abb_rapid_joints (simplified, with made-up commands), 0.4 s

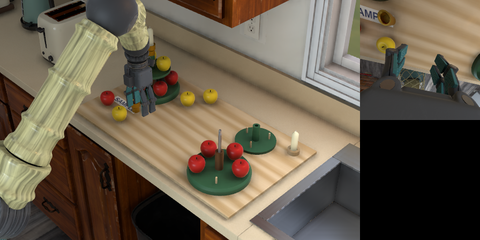R joints 139 12 24 100 -33 -50 49, 756 -120 1030, 0 -1 -100, -25 -97 1, 67. Torso joints 636. Camera -479 -1105 2112, 67 45 -59, 55 -84 -2
MoveAbsJ [139.4,12.4,24.1,100.1,-33.4,-50.0,49.3], v10, fine, tool0;
g_MoveTo 67.0;
Set_torso [636.2];

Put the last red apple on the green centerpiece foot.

MoveAbsJ [134.6,5.3,28.2,92.3,-30.6,-51.4,52.2], v300, fine, tool0;
